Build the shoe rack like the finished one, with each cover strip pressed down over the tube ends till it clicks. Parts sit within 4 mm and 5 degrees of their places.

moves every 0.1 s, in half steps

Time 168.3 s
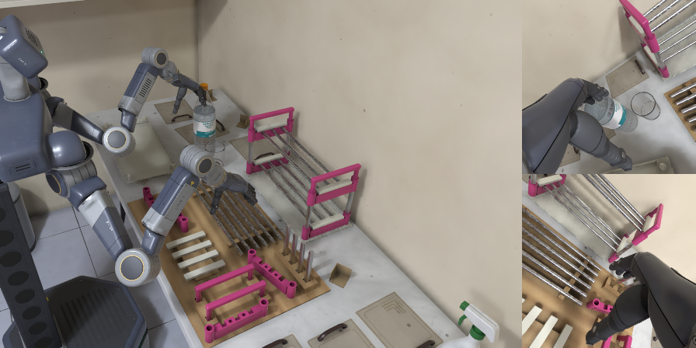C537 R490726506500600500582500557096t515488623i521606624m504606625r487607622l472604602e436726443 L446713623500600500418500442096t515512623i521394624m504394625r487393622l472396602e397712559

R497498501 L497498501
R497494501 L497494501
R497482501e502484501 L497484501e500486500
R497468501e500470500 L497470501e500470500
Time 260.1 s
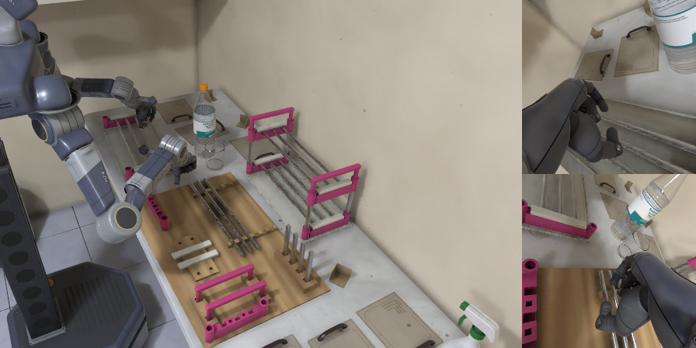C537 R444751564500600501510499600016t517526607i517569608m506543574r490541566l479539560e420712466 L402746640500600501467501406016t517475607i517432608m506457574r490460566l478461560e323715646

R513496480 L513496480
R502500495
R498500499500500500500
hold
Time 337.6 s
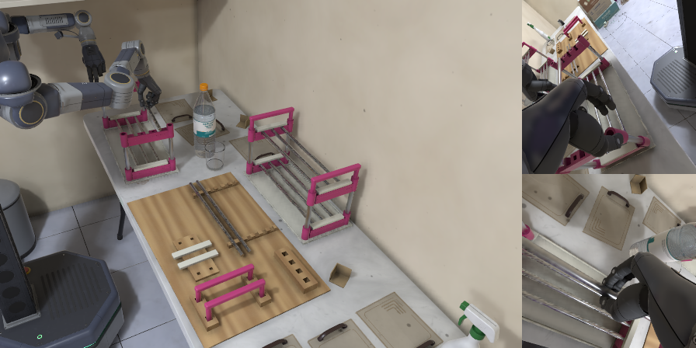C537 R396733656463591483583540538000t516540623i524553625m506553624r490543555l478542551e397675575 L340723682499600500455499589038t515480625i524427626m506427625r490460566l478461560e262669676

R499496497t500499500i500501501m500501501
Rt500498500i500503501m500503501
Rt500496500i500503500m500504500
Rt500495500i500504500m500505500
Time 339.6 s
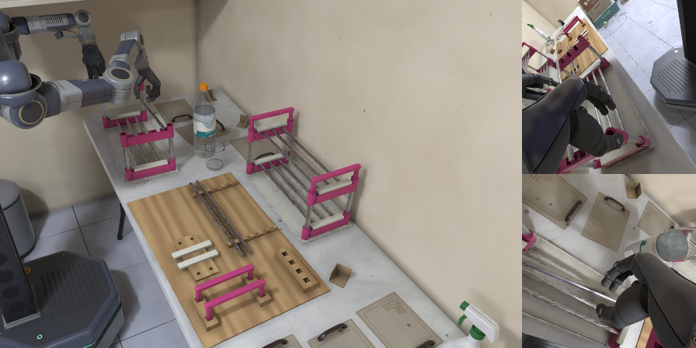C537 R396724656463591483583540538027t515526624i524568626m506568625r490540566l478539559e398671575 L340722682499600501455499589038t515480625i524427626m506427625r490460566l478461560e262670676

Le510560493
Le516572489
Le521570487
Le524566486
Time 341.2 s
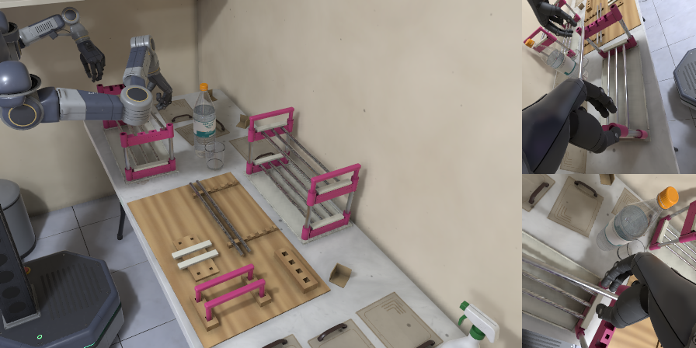C537 R413716626463592484583540538027t515526624i524568626m506568625r490540566l478539559e416673549 L340718681495600504420493560020t515469623i524434625m506433624r490460565l479461559e258689668

R553498405e530506413 L503496497504468502500
R553500405e523510409 L509496491501472503500r500500501
R554504404e516514411 L524498485501472503500
R554506404e509514412 L543498478503470503500
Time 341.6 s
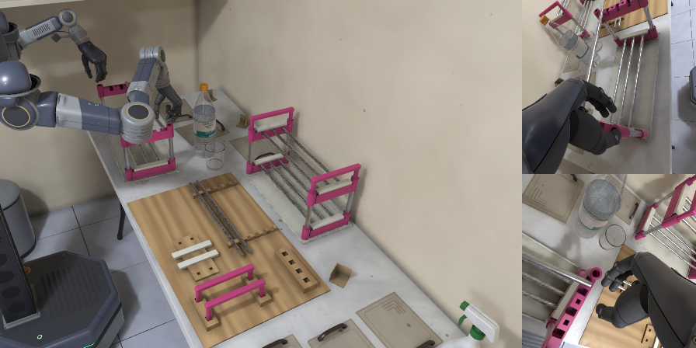C537 R425717606463592484583540538027t515526624i524568626m506568625r490540566l478539559e422675529 L344718680492600504409491540027t515474624i523432626m506432625r490460566l479461559e257691667

R553508405e503512414 L557498471502466505500
R552512407e497512418 L566498466502462505500
R552514407e492512420 L574498463501460503500
R548514412 L578498463501460503500
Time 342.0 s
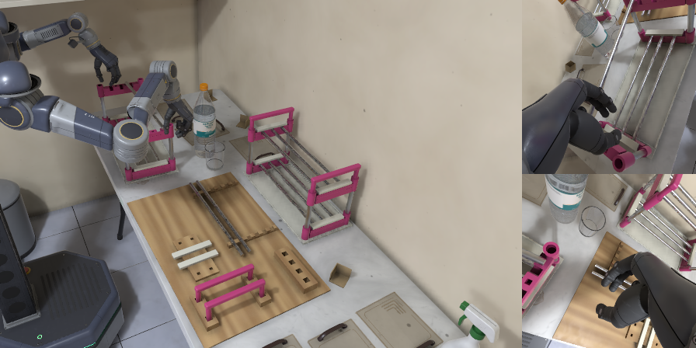C537 R437719586463592483583540538027t515526624i524568626m506568625r490540566l478539559e421678510 L359718673487599502402487513027t515474624i523432626m506432625r490460566l479461559e265689672

R536522433 L579498461500462504500
R523528458 L582498460500462504500
R511520481 L582498460500460504500
R501506494 L580498463500460504500
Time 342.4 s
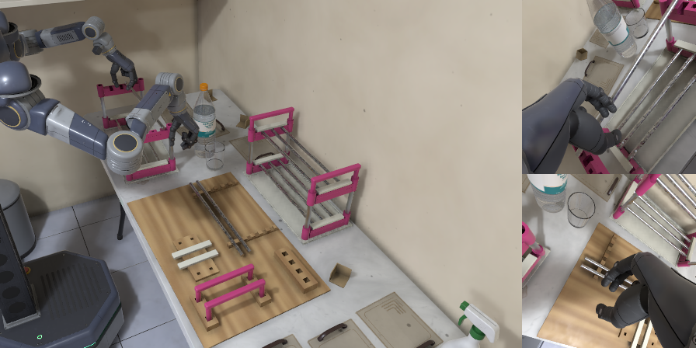C537 R442724578463591483583541538027t515526624i524568626m506568625r490540566l478539559e419682501 L377717664483599498403483484027t515474624i523432626m506432625r490460566l479461559e284685679

L575498465498460504500
L568500465498460504500
L560506468499462502500e589484498
L552516473499466502500
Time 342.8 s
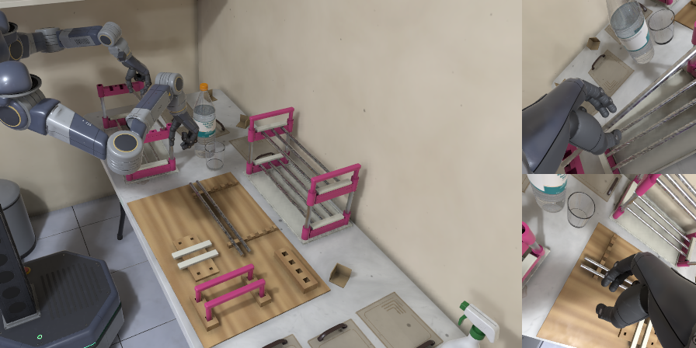C537 R441724578463591483583540538027t515526624i524568626m506568625r490540566l478539559e419682501 L391719657482598492412480458027t515474624i523432626m506432625r490460566l479461559e305682681

L534528482499474502500
L519534491499484502500
R498498499 L506524496500492500500
hold
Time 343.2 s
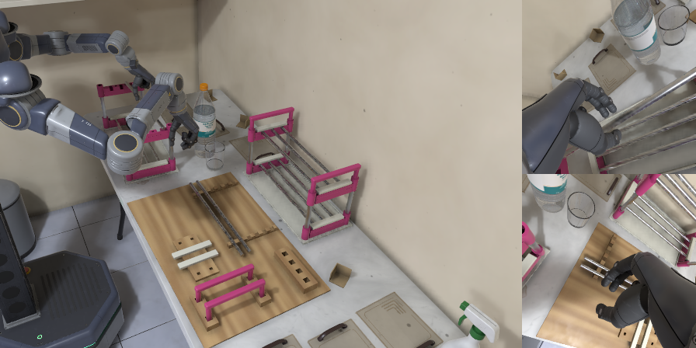C537 R442724578463591483583540538027t515526624i524568626m506568625r490540566l478539559e419681501 L396724655482598490417479448027t515474624i523432626m506432625r490460566l479461559e312683679

hold
L498498499500500500500
hold
hold
R499500502
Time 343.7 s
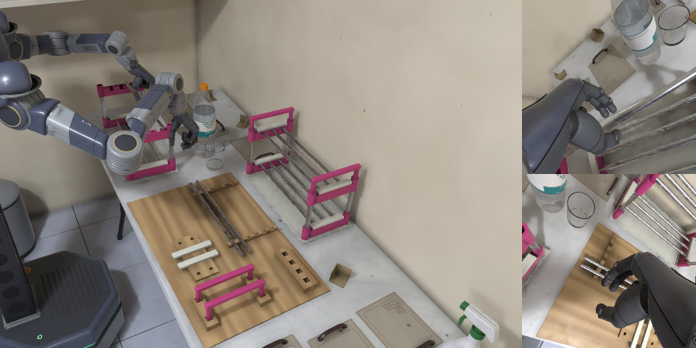C537 R442724578463591483583540538027t515526624i524568626m506568625r490540566l478539559e419681501 L396724655482598490417479448027t515474624i523432626m506432625r490460566l479461559e312684679

hold
hold
hold
R511512490 L499510502t500495500i500506500m500505500
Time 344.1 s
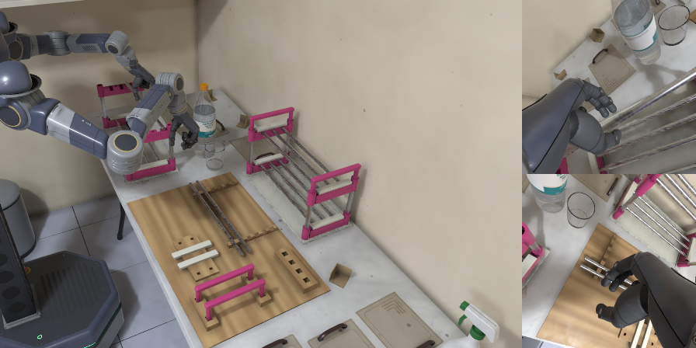C537 R442724578463592483583540538027t515526624i524568626m506568625r490540566l478539559e419681501 L396724655482598490417479448027t515474624i523432626m506432625r490460566l479461559e312683679

R529530478502498496500 L500520504499500497500
R545546468502496495500 L498526504i500506500m500505500
R555554461502496495500e487516475 L498524499500500500500t500497501i500506500m500505500
R559558456502496495500 L499514497t500497501i500506500m500505500
